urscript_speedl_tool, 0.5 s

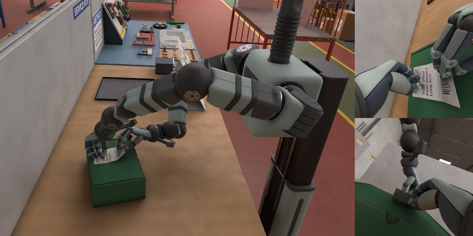R -151 639 893, -63 51 -59, -61 -79 -3, 0, tips 12 37 104, 19 43 105, 4 45 105, -8 36 47. L -219 650 863, 6 100 -4, 81 -7 -59, 8, tips 12 -29 105, 18 -48 105, 3 -50 105, -11 -51 102. Base. Camera 747, 3 49 87, 100 -7 0

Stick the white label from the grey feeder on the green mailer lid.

speedl(in_tool([0.000, 0.000, 0.000, 0.00, 0.00, 0.00]), a=5) # right
rq_move(255) # right
set_thumb([-0.006, -0.038, 0.015]) # right
set_index([0.001, 0.028, 0.013]) # right
set_middle([0.000, 0.016, 0.008]) # right
set_ring([0.000, 0.000, 0.000]) # right
speedl(in_tool([0.000, 0.000, 0.000, 0.00, 0.00, 0.00]), a=5) # left
rq_move(222) # left
set_thumb([0.000, 0.000, 0.000]) # left
set_index([-0.001, -0.005, 0.000]) # left
set_middle([0.000, 0.000, 0.000]) # left
set_ring([0.000, 0.000, 0.000]) # left
set_base([0.000, 0.000, 0.000])
